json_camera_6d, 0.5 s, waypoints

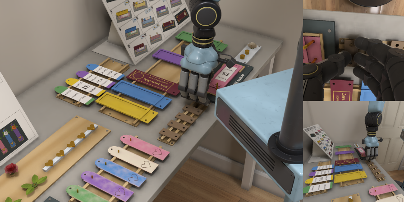R 144 -20 1383, 1 81 59, -53 51 -68, 3, tips 0 -16 176, 30 10 178, 0 10 178, -30 11 178. Camera 853, -1 -80 -60
{"arm": {"position": [0.144, -0.020, 1.383], "rotation": [0.845, 0.311, -0.436, -0.535, 0.505, -0.677], "gripper": 0.003, "thumb": [0.000, -0.016, 0.176], "index": [0.030, 0.010, 0.178], "middle": [0.000, 0.010, 0.178], "ring": [-0.030, 0.011, 0.178]}}

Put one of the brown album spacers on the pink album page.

{"arm": {"position": [0.147, -0.035, 1.379], "rotation": [0.845, 0.311, -0.435, -0.534, 0.505, -0.678], "gripper": 0.000, "thumb": [0.000, -0.008, 0.173], "index": [0.030, 0.006, 0.176], "middle": [0.000, 0.007, 0.176], "ring": [-0.030, 0.008, 0.177]}}
